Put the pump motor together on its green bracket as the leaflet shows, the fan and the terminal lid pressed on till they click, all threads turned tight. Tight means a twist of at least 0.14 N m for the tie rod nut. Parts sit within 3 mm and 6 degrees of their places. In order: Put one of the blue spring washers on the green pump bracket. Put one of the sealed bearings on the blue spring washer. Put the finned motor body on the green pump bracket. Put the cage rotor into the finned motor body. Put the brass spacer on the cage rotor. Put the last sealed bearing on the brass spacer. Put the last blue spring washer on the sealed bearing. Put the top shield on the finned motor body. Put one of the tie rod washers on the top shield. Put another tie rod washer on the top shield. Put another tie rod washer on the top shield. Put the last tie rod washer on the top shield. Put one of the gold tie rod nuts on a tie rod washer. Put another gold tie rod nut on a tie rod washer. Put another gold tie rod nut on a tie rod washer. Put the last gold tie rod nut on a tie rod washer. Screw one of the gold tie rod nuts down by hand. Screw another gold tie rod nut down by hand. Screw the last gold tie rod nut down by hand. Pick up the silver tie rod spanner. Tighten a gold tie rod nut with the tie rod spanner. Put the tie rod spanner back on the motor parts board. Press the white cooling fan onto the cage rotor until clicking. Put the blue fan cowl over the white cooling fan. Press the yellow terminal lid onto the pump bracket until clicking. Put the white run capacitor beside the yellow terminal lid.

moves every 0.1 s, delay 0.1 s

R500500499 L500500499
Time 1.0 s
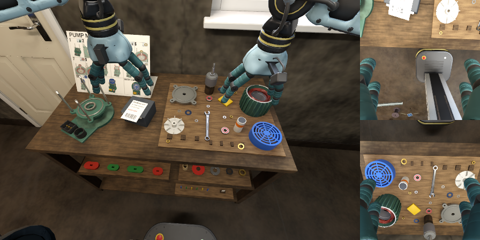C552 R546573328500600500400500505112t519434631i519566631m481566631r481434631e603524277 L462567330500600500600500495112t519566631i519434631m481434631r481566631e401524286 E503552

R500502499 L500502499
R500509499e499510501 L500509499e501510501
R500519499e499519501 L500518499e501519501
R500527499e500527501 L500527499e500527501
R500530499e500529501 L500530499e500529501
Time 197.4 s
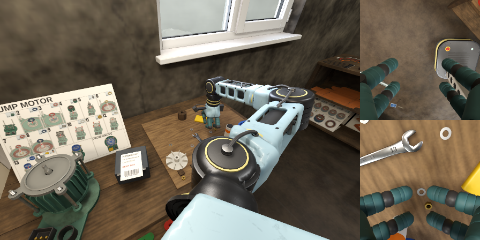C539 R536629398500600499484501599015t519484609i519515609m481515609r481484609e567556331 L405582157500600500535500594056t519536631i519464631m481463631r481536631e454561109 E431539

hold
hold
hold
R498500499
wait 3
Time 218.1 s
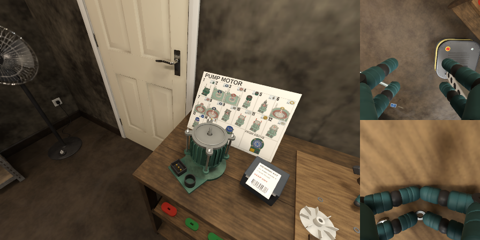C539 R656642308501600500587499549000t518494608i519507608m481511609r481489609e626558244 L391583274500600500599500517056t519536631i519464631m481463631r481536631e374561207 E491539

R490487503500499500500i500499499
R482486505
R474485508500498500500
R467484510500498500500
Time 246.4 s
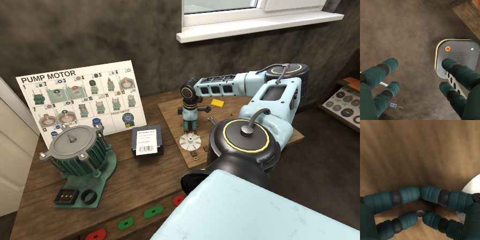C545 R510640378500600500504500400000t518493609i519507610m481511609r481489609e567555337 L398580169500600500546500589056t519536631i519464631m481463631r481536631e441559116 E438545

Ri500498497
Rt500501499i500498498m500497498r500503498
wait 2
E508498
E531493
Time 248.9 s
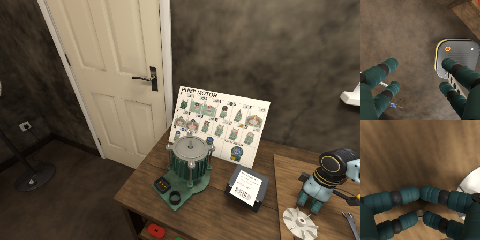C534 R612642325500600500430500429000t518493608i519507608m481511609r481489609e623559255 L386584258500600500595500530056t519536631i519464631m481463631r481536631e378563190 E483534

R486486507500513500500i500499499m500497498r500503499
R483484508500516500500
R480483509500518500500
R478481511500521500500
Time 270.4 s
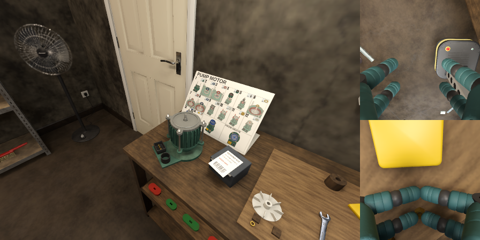C537 R670642309500600501501499600000t519494608i519507608m481509610r481490610e622564253 L385583255500600500595500533056t519536631i519464631m481463631r481536631e379562187 E481537

hold
hold
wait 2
R499496500500499500500
R497491501500498500500
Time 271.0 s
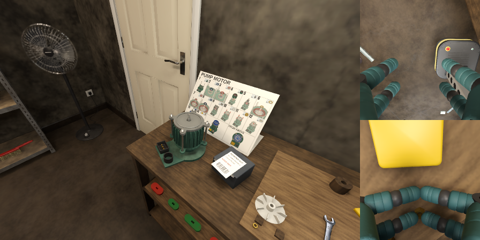C537 R671642307500600501502499600000t519494608i519507608m481509610r481490610e623564251 L385583256500600500595500531056t519536631i519464631m481463631r481536631e379562188 E482537

R488486504500493500500
R477484507500487500500
R462481513500479500500
R450480518500473500500e499496483
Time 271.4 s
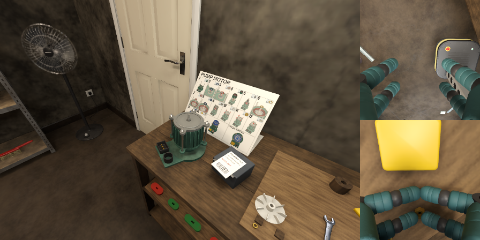C537 R668638308500600501496499600000t519494608i519507608m481509610r481490610e623563249 L385583256500600500595500531056t519536631i519464631m481463631r481536631e378562188 E482537

R441478521500467500500e499498486
R435478523499464500500
R432478524499462501500
R430480524499461501500
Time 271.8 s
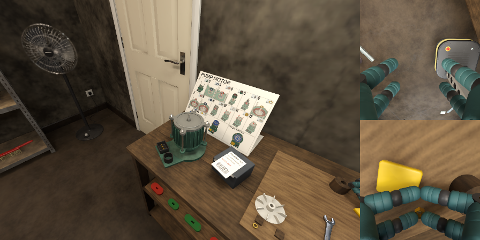C537 R653633313501600501469500595000t519494608i519507608m481509610r481490610e622562244 L385583256500600500595500531056t519536631i519464631m481463631r481536631e379562188 E482537

R429481525500460501500
R429482525500460501500
R429482525500460501500e501499521
R429482525499460501500e501499526
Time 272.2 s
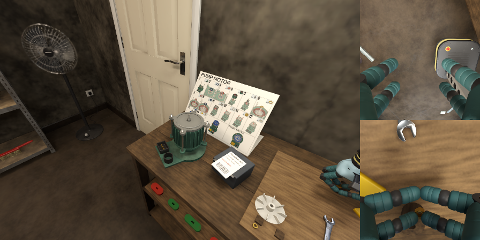C537 R629626322501600501428500570000t519494608i519507608m481509610r481490610e623560246 L385584256500600500595500531056t519536631i519464631m481463631r481536631e379562188 E482537

R429482525499460501500e499500534
R429482525499460501500
R430482525500461501500
R430482525500461501500
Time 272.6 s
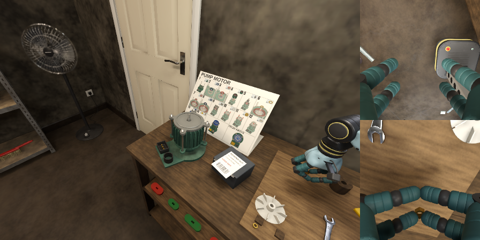C537 R607620330501600500405501533000t519494608i519507608m481509610r481490610e623560256 L385583256500600500595500531056t519536631i519464631m481463631r481536631e379562188 E482537

R430482524500461501500
R430482524500460501500
R430482524500460501500
R430482524500461501500
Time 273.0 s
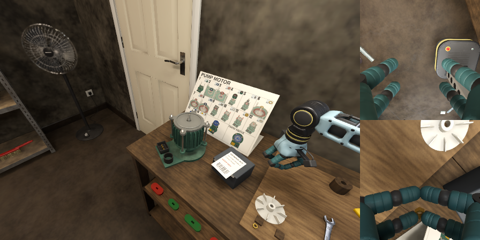C537 R584615338501600500401501490000t519494608i519507608m481509610r481490610e620558271 L385584256500600500595500531056t519536631i519464631m481463631r481536631e379562188 E482537

R430482524500461501500
R430482524500461501500
R429482525501461501500
R430482525501461501500
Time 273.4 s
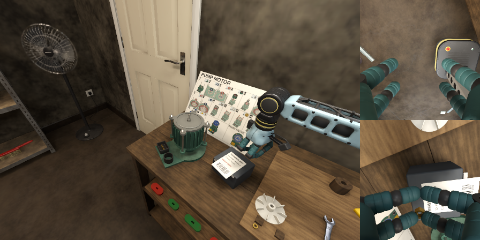C537 R562609346501600499414500449000t519494608i519507608m481509610r481490610e612555288 L385584256500600500595500531056t519536631i519464631m481463631r481536631e379562188 E482537

R430482524501461501500e452487547
R430482524501461501500
R430482524501461501500
R431482525501461500500
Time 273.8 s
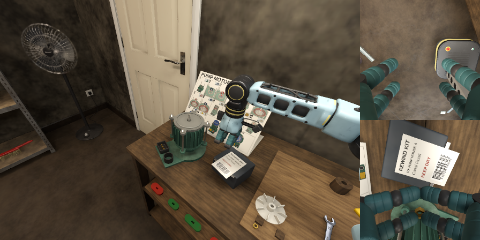C537 R540604354500600499444499417000t519494608i519507608m481509610r481490610e597551304 L385583256500600500595500531056t519536631i519464631m481463631r481536631e379562188 E482537

R433482524501462500500
R436483523501464501500
R445486519501469501500
R456489515501475501500
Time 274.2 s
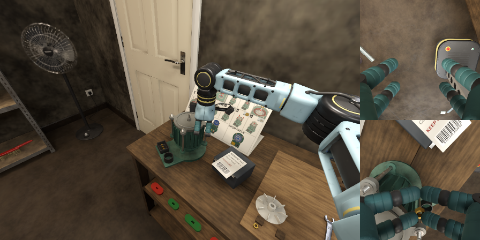C537 R518598362501600499483499402000t519494608i519507608m481509610r481490610e578548314 L385583256500600500595500531056t519536631i519464631m481463631r481536631e379562188 E482537

R472492509501484501500
hold
R496498502
hold
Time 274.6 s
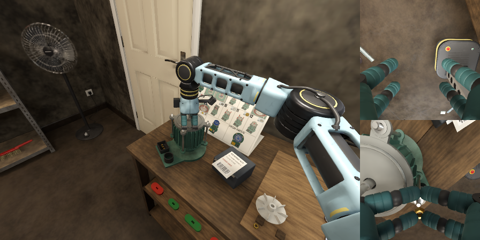C537 R507595366500600499504499400000t519494608i519507608m481509610r481490610e566547317 L386583256500600500595500531056t519536631i519464631m481463631r481536631e379562187 E482537

hold
R501500500501500500500
Re499496500
hold
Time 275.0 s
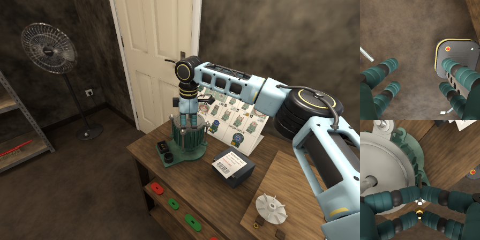C537 R506595366500600500505500400000t519494608i519507608m481509610r481490610e565547317 L385583256500600500595500531056t519536631i519464631m481463631r481536631e379562188 E482537

hold
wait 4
R502499499
R503499499
hold
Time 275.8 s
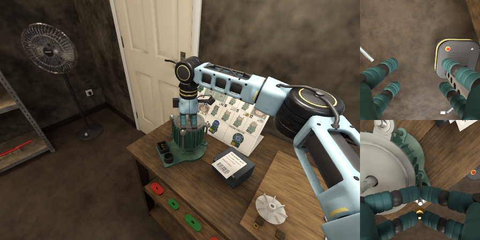C537 R506595366500600500505500400000t519494608i519507608m481509610r481490610e565547317 L385584256500600500595500531056t519536631i519464631m481463631r481536631e379562187 E482537

hold
hold
R502502499499500499500
R502505499
R502507498
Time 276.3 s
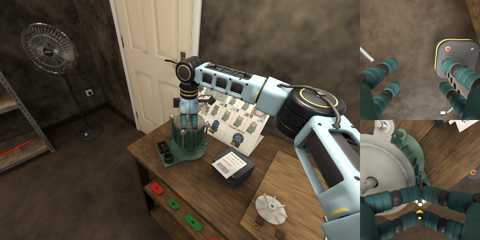C537 R507595366500600500505500400000t519494608i519507608m481509610r481490610e566547317 L385584256500600500595500531056t519536631i519464631m481463631r481536631e379562187 E482537

R502508498499500499500
R502509499
R502509499
R501508499
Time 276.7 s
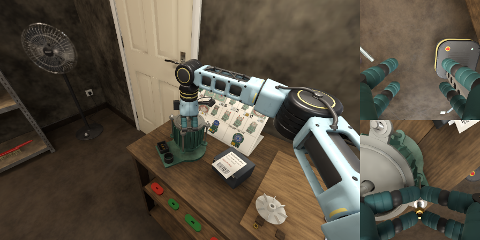C537 R507598366502600499505499400000t519494608i519507608m481509610r481490610e565548318 L385584256500600500595500531056t519536631i519464631m481463631r481536631e379562187 E482537

R501507499
hold
hold
R501502499
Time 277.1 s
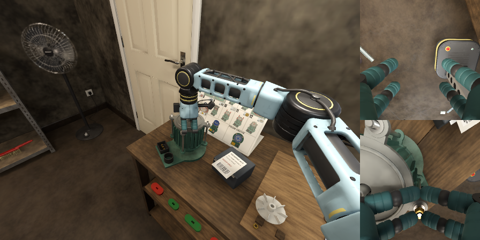C537 R507600366502600499505498400000t519494608i519507608m481509610r481490610e565549318 L385584256500600500595500531056t519536631i519464631m481463631r481536631e379562187 E482537

Rm500497498
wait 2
R500501496500523499500
R499501492500547499500
R497501489500565500500e504499499
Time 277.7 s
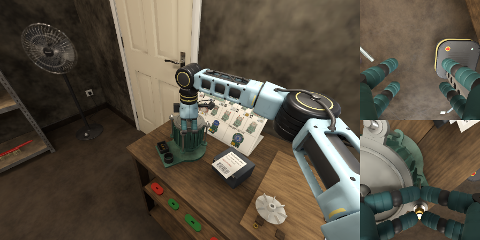C537 R507600366501600499501499400000t519494608i519507608m481509609r481490609e565549318 L385584256500600500595500531056t519536631i519464631m481463631r481536631e379562188 E482537

R495501489500573500500e501497500
R493501490500576500500e499495500
R491501492499577500500
R489501494500577500500
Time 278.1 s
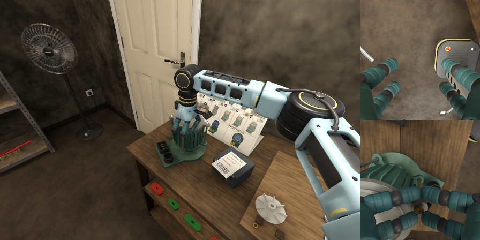C537 R506600363501600498433499426000t519494608i519507608m481509609r481490609e567548318 L385584256500600500595500531056t519536631i519464631m481463631r481536631e379562188 E482537

R489501497500578500500
R488501500500578500500e490497501
R489501502500578501500e490495501
R490501505500577501500
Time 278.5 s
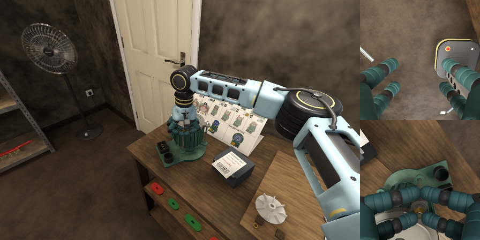C537 R502600361499600499400499501000t519494608i519507608m481509609r481490609e565547318 L385583256500600500595500531056t519536631i519464631m481463631r481536631e379562188 E482537

R491501507500577501500
R493501509500577501500
R495501511500578501500e488498501
R497500512500578501500e489497500
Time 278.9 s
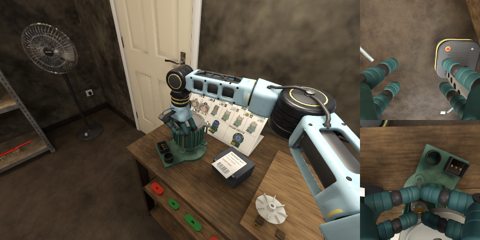C537 R499600363499600500434499575000t519494608i519507608m481509609r481490609e562546318 L385583256500600500595500531056t519536631i519464631m481463631r481536631e379562188 E482537

R500500512500578501500e490496500
R503500512501577501500e493497500
R505500511501577500500e493498500
R508500510501577500500e495497500
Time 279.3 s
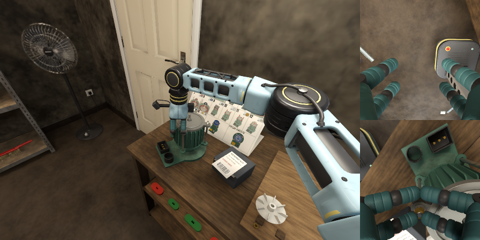C537 R498600367499600501513499599000t519494608i519507608m481509609r481490609e558545318 L386583256500600500595500531056t519536631i519464631m481463631r481536631e379562188 E482537

R510500509501577500500e497498500
R512500507501576500500e499497500
R513500504501576500500e503497499
R514500502501576500500e504496499
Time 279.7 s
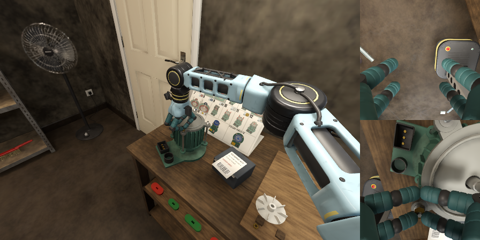C537 R500600370500600502577499564000t519494608i519507608m481509609r481490609e557544318 L386584256500600500595500531056t519536631i519464631m481463631r481536631e380562188 E482537

R513500500500573500500
R510500499500554500500
hold
R504500499
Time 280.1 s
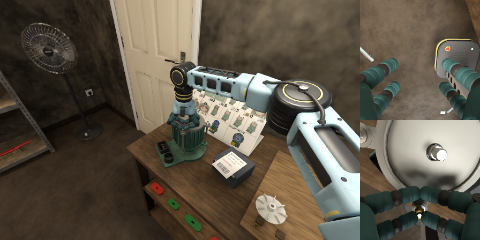C537 R504600371502600501598499481000t519494608i519507608m481509609r481489609e559543318 L386583256500600500595500531056t519536631i519464631m481463631r481536631e379562188 E482537

hold
hold
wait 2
Rt500498500i500502500m500500499r500501499
Rt500493500i500506500m500505499r500497499
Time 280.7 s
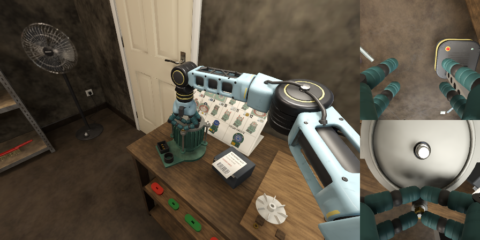C537 R504600371502600501596498471000t519494608i519507608m481509609r481489609e559543318 L386583256500600500595500531056t519536631i519464631m481463631r481536631e379562188 E482537

Rt500490501i500509501m500508500r500494500
R501500499r500494500
hold
hold
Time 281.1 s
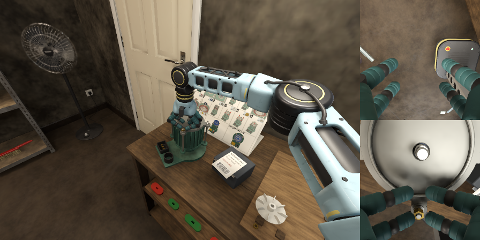C537 R504600371502600501596498471014t518484609i519515609m481515609r481485609e559543317 L385583256500600500595500531056t519536631i519464631m481463631r481536631e379562187 E482537

hold
hold
hold
R511493499
R523487498
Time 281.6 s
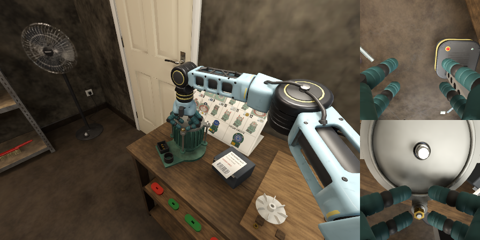C537 R504600370502600501596498471018t518483609i519517609m481517609r481483609e559543317 L385583256500600500595500531056t519536631i519464631m481463631r481536631e379562187 E482537

R540485497
R553489496
R562493496e548498488
R566498496e548499485
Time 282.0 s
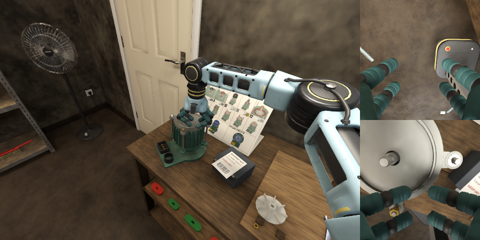C537 R516596370502600502596499471018t519483609i519517609m481517609r481483609e568542316 L385583256500600500595500531056t519536631i519464631m481463631r481536631e379562187 E482537

R567501496e547501482
R567504496
R567507496
R566509496
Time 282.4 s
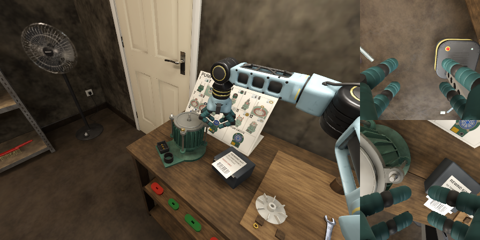C537 R537597369501600502596499471018t518483609i519517609m481517609r481483609e584542311 L385583256500600500595500531056t519536631i519464631m481463631r481536631e379562188 E482537

R562510496
R554509496
R538506497
hold
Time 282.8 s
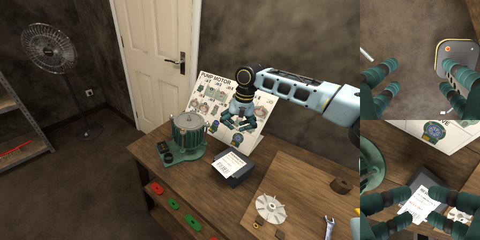C537 R554599369501600501596499471018t518483609i519517609m481517609r481483609e596545304 L385583256500600500595500531056t519536631i519464631m481463631r481536631e379562188 E482537

R508501498
hold
hold
hold
hold
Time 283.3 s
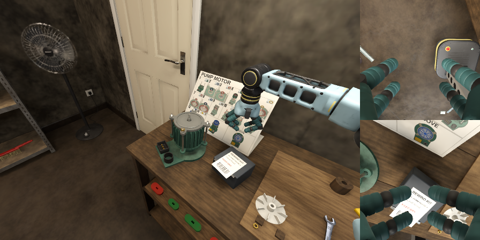C537 R559600368502600501596499471018t519483609i519517609m481517609r481483609e598546302 L385583256500600500595500531056t519536631i519464631m481463631r481536631e379562188 E482537

hold
hold
hold
R499499499
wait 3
B499500499
B495496491
B486489475
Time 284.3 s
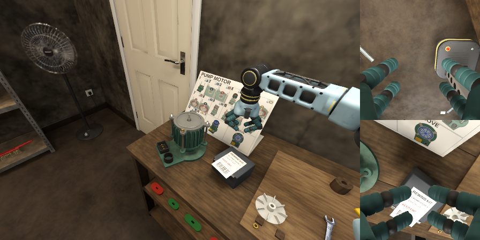C537 R559600368502600501596498471018t519483609i519517609m481517609r481483609e598546302 L385583256500600500595500531056t519536631i519464631m481463631r481536631e379562187 E482537

B476481458
B467476445
B462473437
B461472434
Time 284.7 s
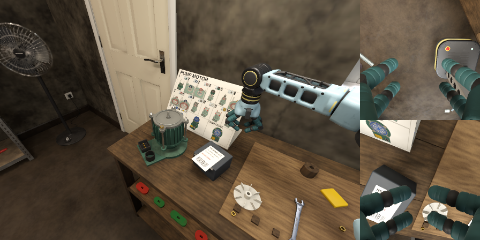C537 R560600367502600501596498471018t519483609i519517609m481517609r481483609e604546297 L386584256501600500595499531056t519536631i519464631m481463631r481536631e382562188 E482537

B463473437
B468476446
R498500500 B476482459
B486489475
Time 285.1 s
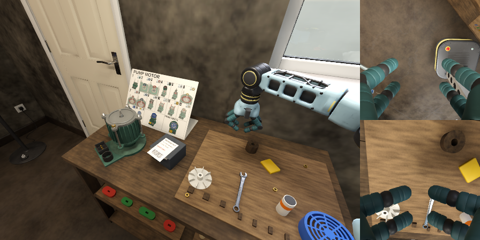C537 R558600368501600501596499471018t518483609i519517609m481517609r481483609e597546303 L385583256500600500595500531056t519536631i519464631m481463631r481536631e378562188 E482537

hold
hold
hold
hold
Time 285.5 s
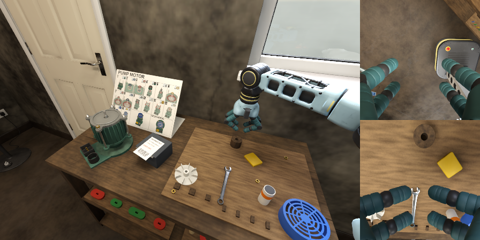C537 R558600368502600501596499471018t519483609i519517609m481517609r481483609e597546303 L385583256500600500595500531056t519536631i519464631m481463631r481536631e378562188 E482537

hold
hold
hold
hold
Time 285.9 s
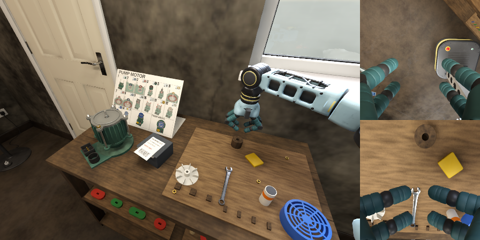C537 R559600368502600501596499471018t519483609i519517609m481517609r481483609e598546302 L385583256500600500595500531056t519536631i519464631m481463631r481536631e379562188 E482537

hold
hold
hold
E495500
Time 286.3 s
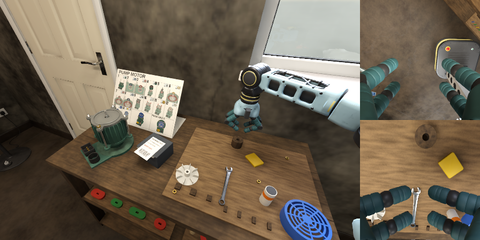C537 R559600368502600501596498471018t519483609i519517609m481517609r481483609e598546302 L385583256500600500595500531056t519536631i519464631m481463631r481536631e379562188 E482537

E474501
E443502
E413502
E398502
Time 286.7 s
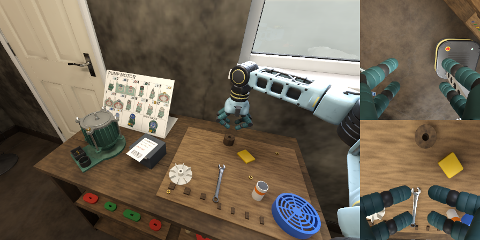C537 R546600373502600501598498480018t518483609i519517609m481517609r481483609e591546311 L383583245500600500592500540056t519536631i519464631m481463631r481536631e383562177 E477537

E404502
E431502
hold
hold
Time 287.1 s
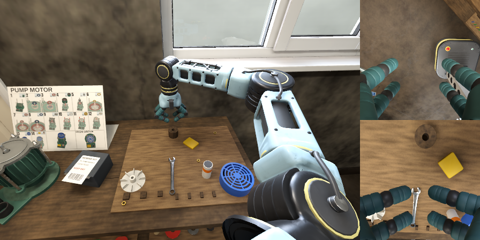C537 R485600379501600502598498520018t518483609i519517609m481517609r481483609e551546340 L386583198500600500569500573056t519536631i519464631m481463631r481536631e412562135 E454537

hold
hold
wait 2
R503501500500498500500
R512506505500487500500
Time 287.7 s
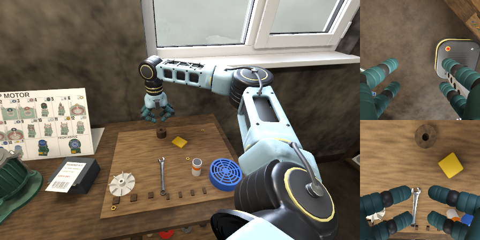C538 R477600378501600502597498525018t519483609i519517609m481517609r481483609e545546343 L387583192500600500565500576056t519536631i519464631m481463631r481536631e418562131 E451537

R524513512500473500500
R538520520500457500500
R549526526499445500500
R556529529499438500500
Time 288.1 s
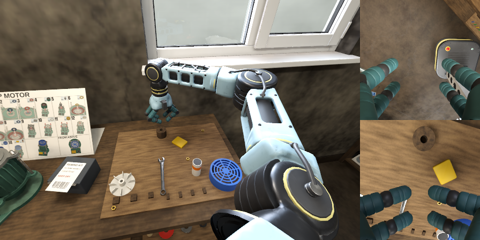C538 R482603382501600502588499547018t518483609i519517609m481517609r481483609e549548343 L387583192500600500565500576056t519536631i519464631m481463631r481536631e418562131 E451537

R558531530499435500500
R558531530500433500500
R558531530500433500500
R559531530500433500500e514508494
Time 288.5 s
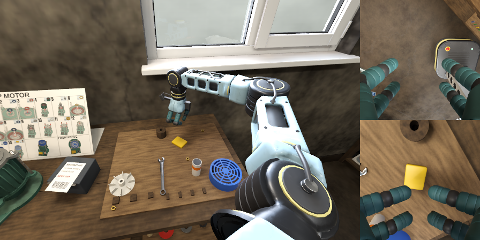C538 R500613391499600501538500593018t519483609i519517609m481517609r481483609e557553340 L387583192500600500565500576056t519536631i519464631m481463631r481536631e418562130 E451537

R558531529500433499500e509506495
R555529528501437499500e505506498
R549526525501443499500e501506500
R535517517501460499500e500504500
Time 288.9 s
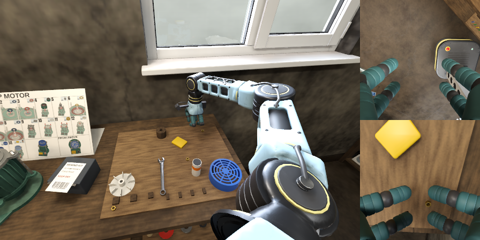C538 R518624401499600499467500594018t519483609i519517609m481517609r481483609e561556339 L387583192500600500565500576056t519536631i519464631m481463631r481536631e418562130 E451537

Re500502500
hold
hold
hold
